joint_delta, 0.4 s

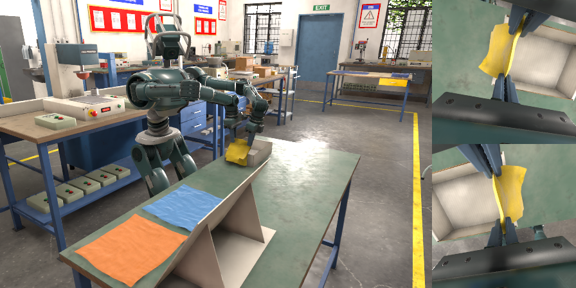R joints 98 5 -107 92 -88 73 -93, 423 49 120, 9 0 -100, 0 -100 0, 9. L joints 88 10 -98 61 102 -89 -131, 520 44 120, -20 -1 -98, 1 100 -1, 3. Torso joints 401. Base. Camera 1126 -1256 621, -50 80 -33, 85 53 1

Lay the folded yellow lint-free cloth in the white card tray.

R500501500501500499500497 L500499500499500500500501 B500529500
